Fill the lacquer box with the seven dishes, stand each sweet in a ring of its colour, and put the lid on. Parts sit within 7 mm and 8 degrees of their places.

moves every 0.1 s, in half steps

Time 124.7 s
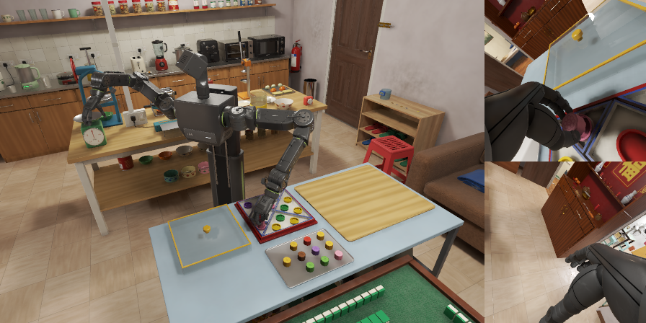C531 R312635591500600500456500410081t513490603i518589604m503590605r489590602l476588586e342613681 L511720496500600500570500572024t513480605i520443605m506444605r492465550l482466545e563635562

L497506501
L497514501
L499520502
L500524500
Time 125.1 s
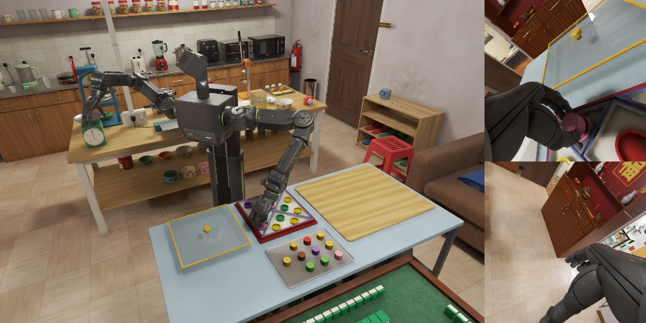C531 R312635591500600500456500410081t513490603i518589604m503590605r489590602l476588586e342613681 L510722496500600500570500572024t513480605i520443605m506444605r492465550l482466545e563636561

L499522502
L500516500
hold
hold
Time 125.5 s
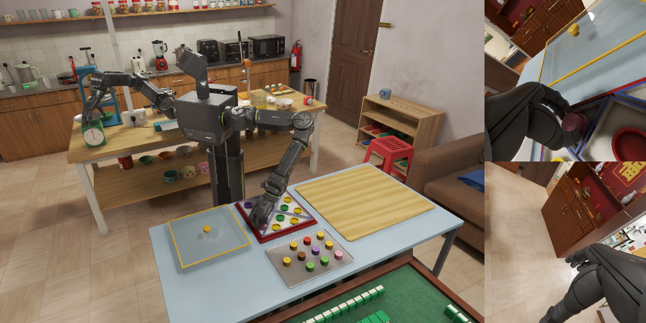C531 R312635591500600500456500410081t513490603i518589604m503590605r489590602l476588586e342613681 L510725496500600500570500572024t513480605i520443605m506444605r492465550l482466545e562636559

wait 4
L500500500
hold
hold
Lt500496500i500501500m500502500
L500498500t499500500i500499500m500500501
Lt500501500m500499500
Lt500502500i500498500m500498500
L502494501t500502500i500498500m500497499
L502486501t500502500i500497500m500497500
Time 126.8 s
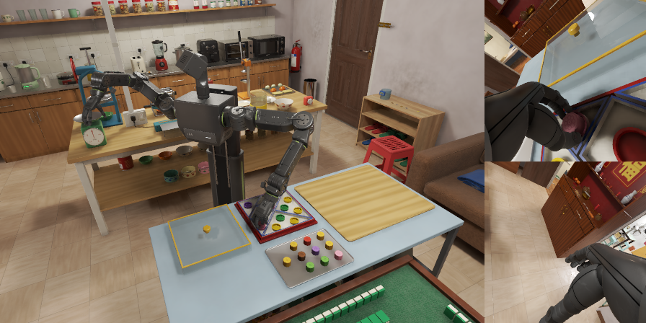C531 R312635591500600500456500410081t513490603i518589604m503590605r489590602l476588586e342613681 L510725495500600500570500572029t513483605i520441605m506442605r492465550l482466545e562636559

L506474499t500507500i500492500m500490500r500500502l500500501
L514466490t500510500i500488500m500487500r500500503l500501502
L533468471i500491500
L555478450r500500502l501501502
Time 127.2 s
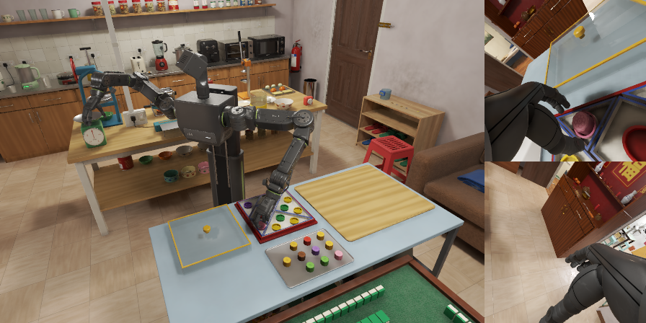C531 R312635591500600500456500410081t513490603i518589604m503590605r489590602l476588586e342613681 L513720493500600500570500572050t513492605i520430605m506429605r492465552l482467547e563635561

L579490427r500500502l500500501
L593496412l500500501
L603502405l500500501
L606506404r500500501l500500501
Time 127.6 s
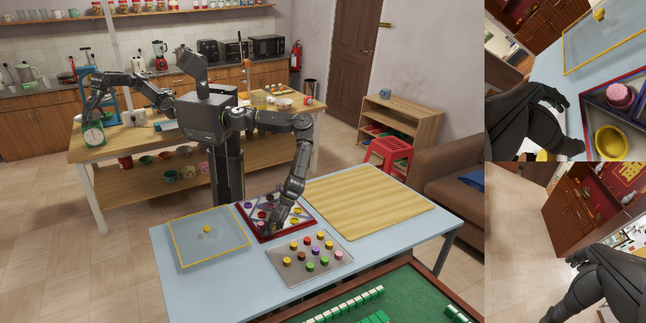C531 R312635591500600500456500410081t513490603i518589604m503590605r489590602l476588586e342613681 L527720480500600501570499572052t513493605i520429605m506428605r492465554l482468549e561638557

L601514408l500500501
L588520418r500501501l500500501
L565518439
L542514460
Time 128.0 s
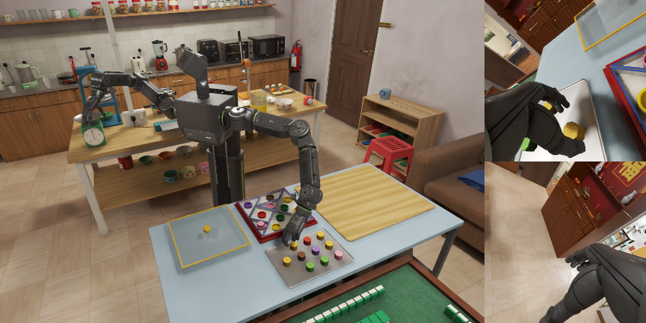C531 R312635591500600500456500410081t513490603i518589604m503590605r489590602l476588586e342613681 L541723468499600501570500572052t513493605i520429605m506428605r492466555l482468550e556641546

L522508481
hold
hold
hold
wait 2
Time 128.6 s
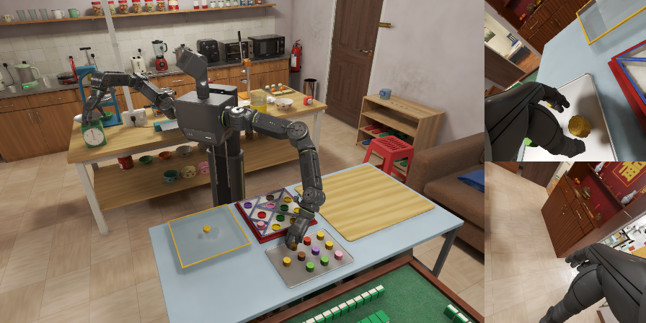C531 R312635591500600500456500410081t513490603i518589604m503590605r489590602l476588586e342613681 L542723466500600500570500572052t513493605i520429605m506428605r492466555l482468550e554642543

hold
L501498503
hold
L500498504
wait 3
L501506503t500499500i500503500m500503500
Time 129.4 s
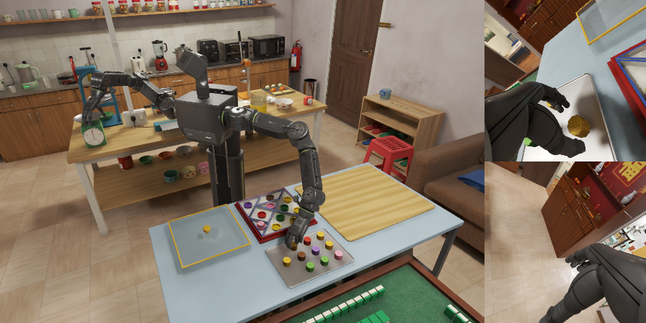C531 R312635591500600500456500410081t513490603i518589604m503590605r489590602l476588586e342613681 L542723466500600500570500572052t513493605i520429605m506428605r492466555l482468550e555642544

L501514503t500497500i500506500m500505500
L499522502m500505500
L499524502t500497500i500505500m500505500
Lt499497500i500505500m500505500
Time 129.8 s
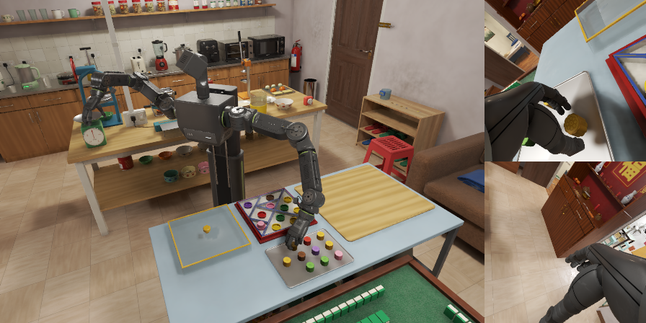C531 R312635591500600500456500410081t513490603i518589604m503590605r489590602l476588586e342613681 L542726466500600500570500572043t513491605i520435605m506434605r492466555l482468550e554643542

Lt499496500i500505500m500505500
Lt500496500i500505500m500505500
Lt500496500i500505500m500505500
Lt500495500i500505500m500505500
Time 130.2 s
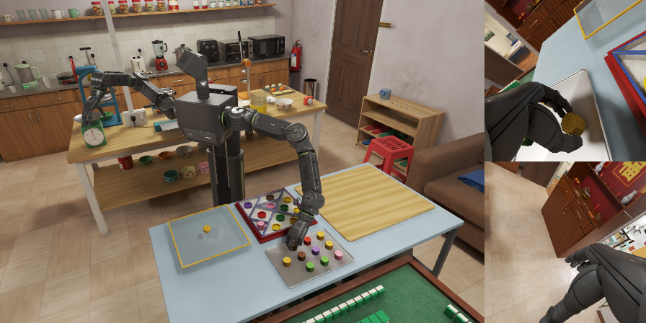C531 R312635591500600500456500410081t513490603i518589604m503590605r489590602l476588586e342613681 L542727466500600500570500572033t513486605i520441605m506440605r492466555l482468550e553643542

Lt500495500i500505500m500505500
Lt500494500i500505500m500505500
Lt500499500i499500500m500505500
Lt500497499i499501499m500501499
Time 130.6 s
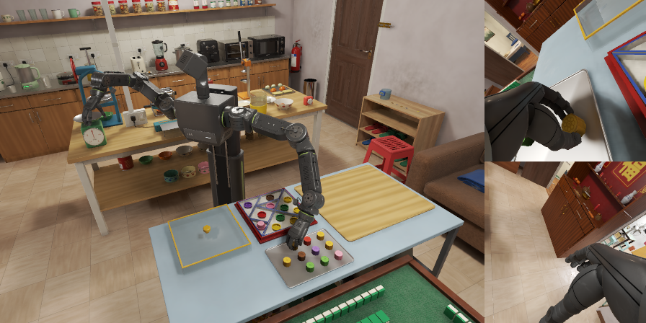C531 R312635591500600500456500410081t513490603i518589604m503590605r489590602l476588586e342613681 L542727466500600500570500572026t512483605i520445606m506445606r492466555l482468550e553643542

Lt501492498i499504499m500502499r500500499l501499499
L502496501i500504500r500500498l501499498
L502490501t500493499r500500497
L502474501t500494499l500500498
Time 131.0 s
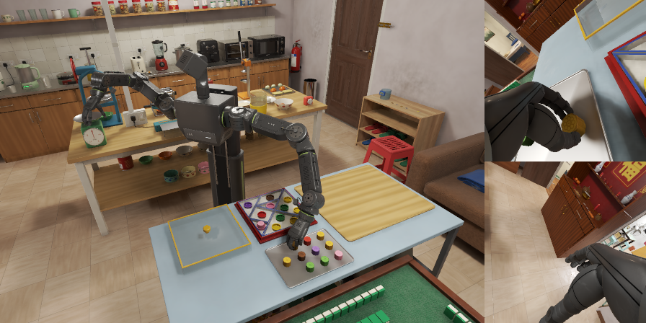C531 R312635591500600500456500410081t513490603i518589604m503590605r489590602l476588586e342613681 L542727466500600500570500572025t513482604i520444606m506444606r492466553l483467548e553643542

L499454502i499504499m499503499l500500498
L498444506
L502444511
L504458527m500503499r500499499
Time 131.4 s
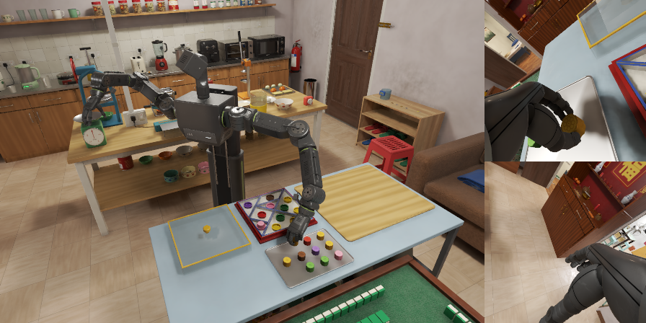C531 R312635591500600500456500410081t513490603i518589604m503590605r489590602l476588586e342613681 L542720466500600500570500572025t512482604i520445606m505445606r492466552l482467546e556641546

L509474553
L513488580e536490582
L517494603
L520496617t500493499
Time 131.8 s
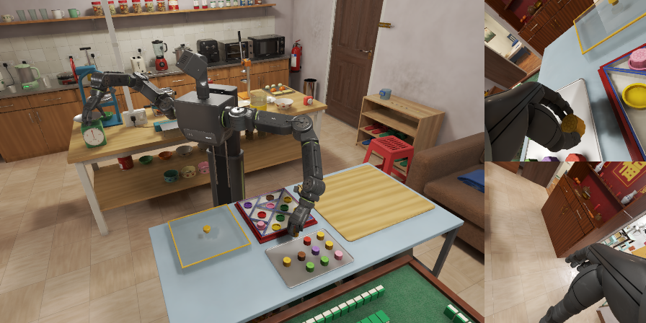C531 R312635591500600500456500410081t513490603i518589604m503590605r489590602l476588586e342613681 L544717476500600500570500572025t512482604i520445606m505445606r492465551l482467546e561639557

L521498624i500505499r499500499l500499499
L520500622
L519504612
L514508590m500504499
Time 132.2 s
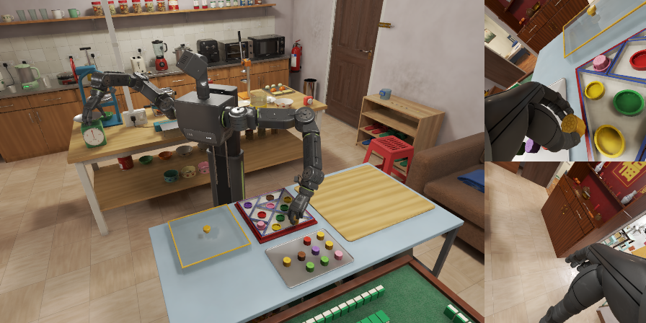C531 R312635591500600500456500410081t513490603i518589604m503590605r489590602l476588586e342613681 L547717495500600500570500572025t512482605i521445606m505445606r491465550l482466545e566636573

L510516563
L505520537
L504518517
hold
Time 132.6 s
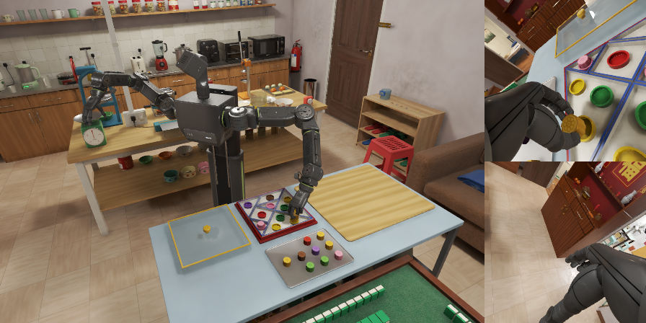C531 R312635591500600500456500410081t513490603i518589604m503590605r489590602l476588586e342613681 L548720503500600500570500572024t512483605i521445606m505445606r491465550l482466545e566636579

hold
hold
L499500502
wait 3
Lt502492499i499504498r500499499
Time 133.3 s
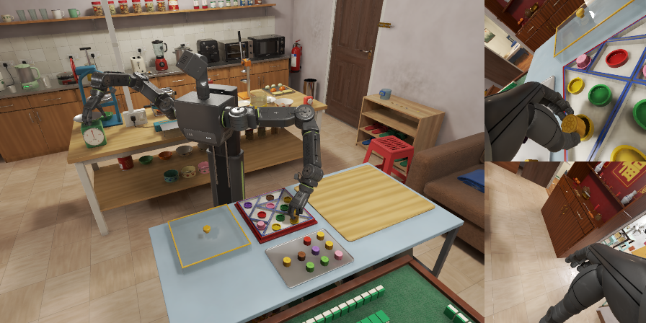C531 R312635591500600500456500410081t513490603i518589604m503590605r489590602l476588586e342613681 L548720503500600500570500572024t512483605i521445606m505445606r491465550l482466545e566636579

L500500500
hold
hold
L497498498
